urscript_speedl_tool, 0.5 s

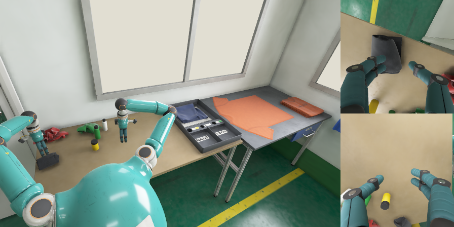R -229 775 870, 0 100 -1, 20 -1 -98, 59, tips 0 -39 145, 12 37 147, -12 38 147. L -702 857 787, 8 99 -9, -70 12 70, 49, tips 0 34 146, 12 -33 147, -12 -32 147. Base. Camera 1727, 5 55 83, 100 -8 0

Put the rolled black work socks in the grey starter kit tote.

speedl(in_tool([0.000, 0.000, 0.000, 0.00, 0.00, 0.00]), a=5) # right
rq_move(134) # right
set_thumb([0.000, 0.000, 0.000]) # right
set_index([0.000, 0.000, 0.000]) # right
set_middle([0.000, 0.000, 0.000]) # right
speedl(in_tool([-0.004, -0.063, -0.052, -0.31, 0.01, 0.00]), a=5) # left
rq_move(119) # left
set_thumb([0.000, 0.010, 0.000]) # left
set_index([0.000, -0.010, 0.000]) # left
set_middle([0.000, -0.013, 0.000]) # left
set_base([0.000, 0.000, 0.000])
